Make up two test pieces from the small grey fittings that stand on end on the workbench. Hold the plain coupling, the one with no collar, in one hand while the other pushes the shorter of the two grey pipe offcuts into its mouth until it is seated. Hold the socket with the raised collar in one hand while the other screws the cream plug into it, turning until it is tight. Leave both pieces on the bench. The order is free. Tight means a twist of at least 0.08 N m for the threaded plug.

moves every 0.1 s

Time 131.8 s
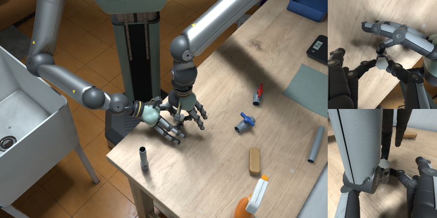C555 R514725392593538496498496400021t500481644i523578645m500520646r477578645e385699437 L514719391501600500406501534019t500519644i523417643m500482646r477417643e565609429

L499498501500510500500
L499499501t500482492i500504502m500528487r500504502
hold
Lt500486495m500522491r500501500
Lt500495499i500499500m500508498r500499500
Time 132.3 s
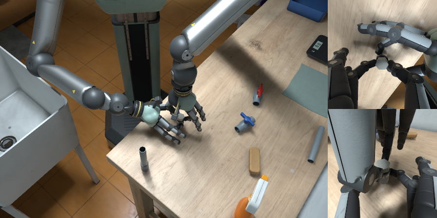C555 R514724392593538497498496400021t500481644i523578645m500520646r477578645e385699437 L514719391501600500407501538019t500519644i523421645m500482646r477422645e565608429

L499499500500499501500t500501500m500500501
L499499500500498501500m500499500
Rt500526488 L499499501500497500500t500500499
L499500501500493500500t500500499m500500499
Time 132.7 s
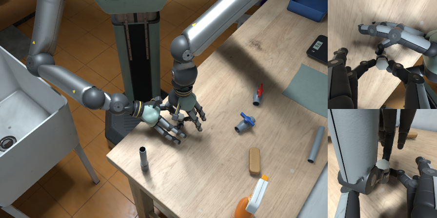C555 R514725392593538497498496400021t500481644i523578645m500520646r477578645e385699437 L514719391500600500406500535023t500521645i523420645m500480646r477420645e565608429

L499500501500486500500t500503499m500498499
L500499501499470500500t500506500i500493496m500495500r500493496
L500499501499454500500i500489493m500494500r500485491
L500500502500447500500t500504501i500487492m500496501r500484490
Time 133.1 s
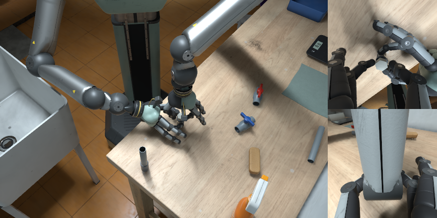C555 R514724392593538497498496400021t500480644i523578645m500519646r477578645e385699437 L514719391500600499400500492031t500524644i523415642m500476646r477414642e567611429

L501500501500446500500i500487491m500499501r500486490
L500499501500446500500i500488491r500491492
L499499501500447500500t500501500i500491493m500501500r500495496
L500499501500447499500i500494495r500496496
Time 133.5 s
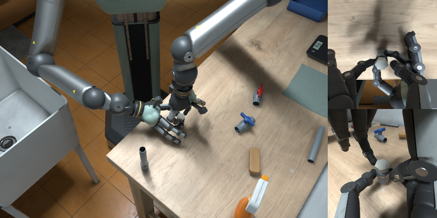C555 R514725392593538497498496400021t500480644i523578645m500519646r477578645e385699437 L514719391500600500437500422034t500526645i523400632m500474647r477402633e570617429

L500499501500447499500e500508498
L500499501500446500500r500496496
L499500501500450500500e499500499
L500500501500468500500r500496496
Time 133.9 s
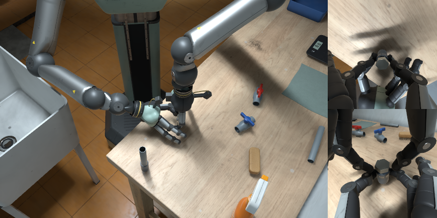C555 R514725392593538497498496400021t500480644i523578645m500519646r477578645e385699437 L514719391500600500512500401034t500527645i523398629m500475646r477401633e570620429

hold
L499499502500499500500
hold
Lt500499500m500501500r500496496
Lt500496500m500505500
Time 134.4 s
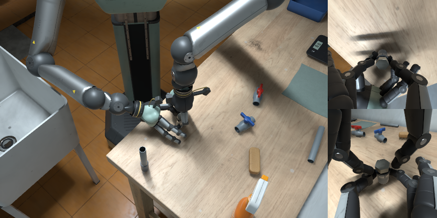C555 R514725392593538497498496400021t500480644i523578645m500519646r477578645e385699437 L514719391500600500521500402033t500527645i523398629m500475646r477402633e570619429

hold
L500500501500499500500t500496500m500505500
L500500501500500500500t500496500m500505500
L499499501500517500500t500496500e496494499
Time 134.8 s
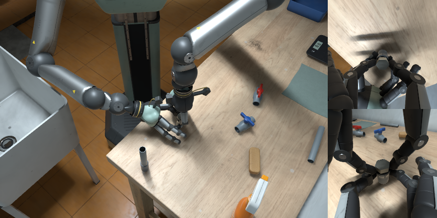C555 R514725392593538497498496400021t500480644i523578645m500519646r477578645e385699437 L514719391500600500518500402024t500522645i523398629m500480647r477402633e570619429

L499499501500537500500t500496500m500499500
L500499501500547500500t500496499i500502501m500509497r500497497
L500499501500548500500t500495498i500504504m500511496r500498498
L500499501500548500500t500494498i500506505m500514495r500499499e494489500
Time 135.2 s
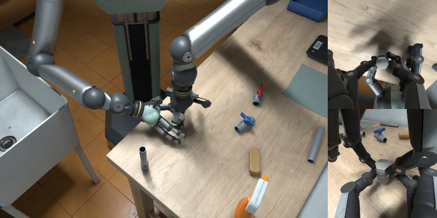C555 R514724392593538497498496400021t500480644i523578645m500519646r477578645e385699437 L514719391501600500451501413021t500520644i523400631m500481646r477403634e568615429

L500499501500547500500t500493498m500514496r500499500
L500499501500549500500t500492497i500505504m500515495r500500499
L499499501500549501500i500505503m500516494r500501500
L499499500500547501500t500491497i500505503m500517494r500503502e494490500
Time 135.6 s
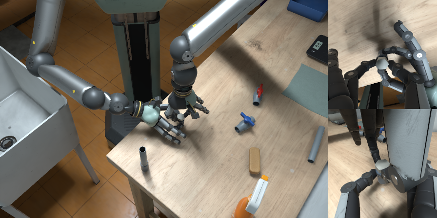C555 R514725392593538497498496400021t500480644i523578645m500519646r477578645e385699437 L514719391500600501405501468020t500520644i523407636m500482646r477405635e566611429

L500499500499548501500t500490496i500505503m500518493r500505504
L499499501499549500500t500489496i500504503m500519492r500506504e498500499
L499499501500545500500t500488496i500504503m500521492r500507504
L499499500500529501500i500505503m500522491r500505503
